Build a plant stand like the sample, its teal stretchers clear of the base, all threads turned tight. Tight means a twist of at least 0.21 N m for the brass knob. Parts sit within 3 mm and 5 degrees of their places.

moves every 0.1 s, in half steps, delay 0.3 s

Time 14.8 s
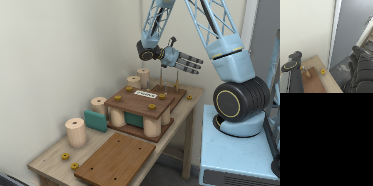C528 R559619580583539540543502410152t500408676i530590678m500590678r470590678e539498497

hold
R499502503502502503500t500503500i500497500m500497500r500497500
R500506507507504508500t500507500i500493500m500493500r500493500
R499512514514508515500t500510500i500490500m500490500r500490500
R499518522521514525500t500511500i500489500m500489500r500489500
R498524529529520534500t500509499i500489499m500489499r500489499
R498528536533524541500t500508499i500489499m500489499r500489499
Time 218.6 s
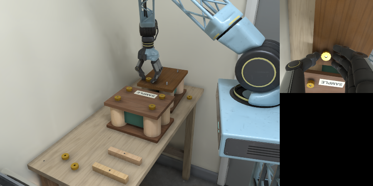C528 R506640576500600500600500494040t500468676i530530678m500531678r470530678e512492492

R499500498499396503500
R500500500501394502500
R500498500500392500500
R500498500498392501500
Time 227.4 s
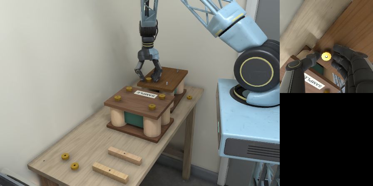C528 R505640577500600500591500541040t500467676i530530678m500531678r470530678e519488497

R500498500498394501500
R500500500498392501500
R502500499498390501500
R500500500498388501500
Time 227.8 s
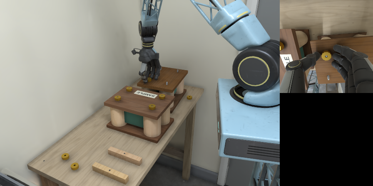C528 R505640576500600500537500593040t500467676i530530678m500531678r470530678e528485502

R500498500498388501500
R502500499498388501500
R502500499498388501500
R502500499498388501500
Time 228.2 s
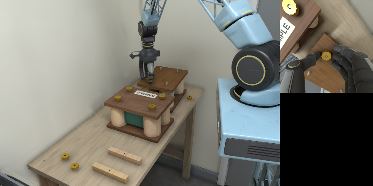C528 R505640576500600500460500592040t500467676i530530678m500531678r470530678e538484508

R500500500498388501500
R499500498498394501500
R500500500498432501500
hold
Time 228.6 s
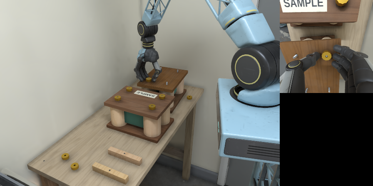C528 R506640576500600500403500525040t500467676i530530678m500531678r470530678e547483514

hold
R499500498500500500500
hold
hold
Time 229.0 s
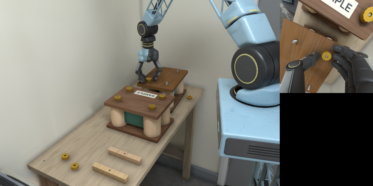C528 R505640576500600500400500505040t500467676i530530678m500531678r470530678e551484516

R502500499500502500500t500502500i500499501m500498500r500498500
R503502501500504500500t500505500i500496501m500495500r500494500
R503502501t500505500i500496500
R502500499500502500500t500505500i500494500m500495500r500494500
R502500499500502500500t500505500i500494500m500499500r500494500
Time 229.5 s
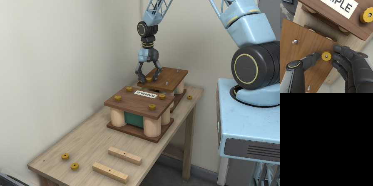C528 R506640576500600500400500505038t500468676i530530678m500530678r470529678e551484516

R504500500500504500500t500505500i500495500m500501500r500494500
Rt500505500i500495500r500494500
R503500501500506500500t500505500i500494500r500494500
R502500499500518500500t500502500r500494500
